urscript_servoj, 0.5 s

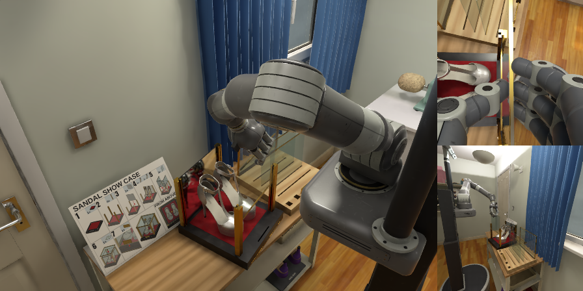R joints -83 53 -79 133 -135 -54 -7, 409 -29 1145, -6 -51 -86, -100 -4 9, 0, tips 0 -11 175, 30 10 178, 0 10 178, -30 10 178. Torso joints 962. Base. Camera -90 733 1814, 54 -61 -57, -77 -64 -4
servoj([-1.4448, 0.9336, -1.3793, 2.3227, -2.3530, -0.9408, -0.1231])
rq_move(255)
set_thumb([0.000, -0.011, 0.175])
set_index([0.030, 0.010, 0.178])
set_middle([0.000, 0.010, 0.178])
set_ring([-0.030, 0.010, 0.178])
set_torso([0.962])
set_base([0.000, 0.000, 0.0000])

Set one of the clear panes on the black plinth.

servoj([-1.2754, 1.0493, -1.0804, 2.3138, -2.2130, -0.7052, -0.2136])
set_thumb([0.000, 0.007, 0.166])
set_index([0.030, 0.000, 0.173])
set_middle([0.000, 0.000, 0.173])
set_ring([-0.030, -0.001, 0.173])
set_base([0.000, 0.000, 0.0004])
